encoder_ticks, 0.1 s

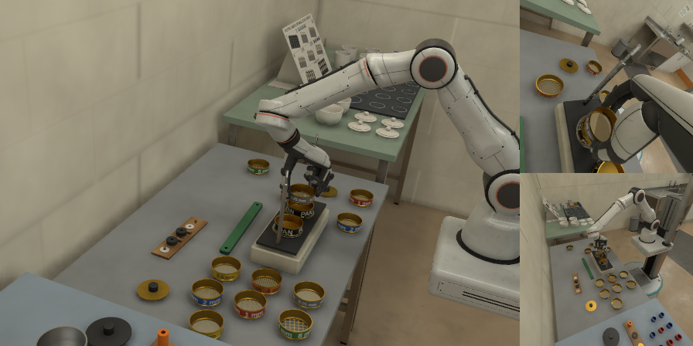R joints -6 36 88 -56 103 114, 586 -53 884, 0 0 -100, -68 -74 0, 73, tips 21 18 177, 33 113 178, 9 113 178, -15 61 79, -31 59 72. Torso joints 493. Base. Camera 224 1408 1688, 29 -84 -45, -93 -37 9
1983,2462,3049,1411,3223,3348,73,21,18,177,33,113,178,9,113,178,-15,61,79,-31,59,72,493,0,0,2048

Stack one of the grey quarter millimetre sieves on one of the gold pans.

1984,2471,3053,1416,3211,3357,58,22,37,175,32,103,177,9,104,177,-15,61,79,-30,59,72,493,0,0,2048
